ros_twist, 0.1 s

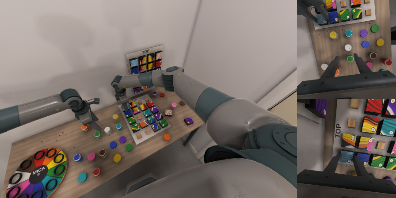R 683 -65 851, 0 0 -100, -100 -10 0, 53. L 558 129 944, 1 -10 -99, -100 -10 0, 62. Base. Camera 129 -29 1585, 59 -25 -77, -39 -92 0

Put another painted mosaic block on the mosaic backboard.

right_twist: {linear: {x: -0.001, y: 0.002, z: 0.074}, angular: {x: 0.00, y: 0.00, z: 0.00}}
right_gripper: {position: 0.064}
left_twist: {linear: {x: 0.000, y: 0.000, z: 0.000}, angular: {x: 0.00, y: 0.00, z: 0.00}}
left_gripper: {position: 0.062}
cmd_vel: {linear: {x: 0.000, y: 0.000}, angular: {z: 0.00}}
